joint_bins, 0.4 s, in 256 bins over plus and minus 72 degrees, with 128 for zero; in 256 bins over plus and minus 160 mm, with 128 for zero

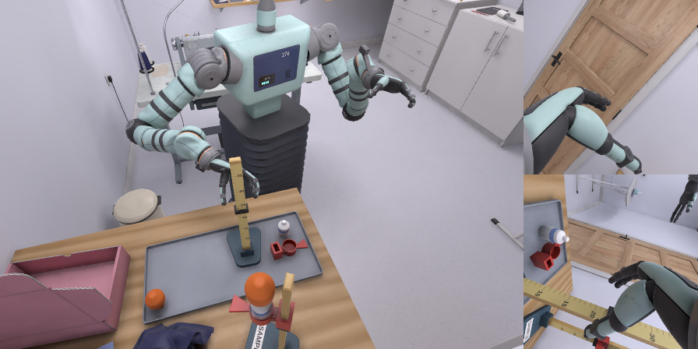R joints -8 57 13 131 71 -46 -47, 443 -348 218, 82 -24 -51, 34 93 11, 72, tips 12 -2 105, 18 81 106, 3 84 105. L joints 35 16 -14 136 27 -87 136, 497 85 397, 61 -79 -4, -80 -61 -1, 81, tips 13 10 103, 18 -89 104, 3 -89 105. Torso joints 288. Base. Camera 870 -519 760, -61 35 -71, 51 86 -3

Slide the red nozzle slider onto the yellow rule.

150 132 114 130 124 84 197 237 128 128 128 128 128 128 129 126 128 128 128 128 128 128 128 128 255 128 128 128 128 128 128 128 128 128 129 128 128 128
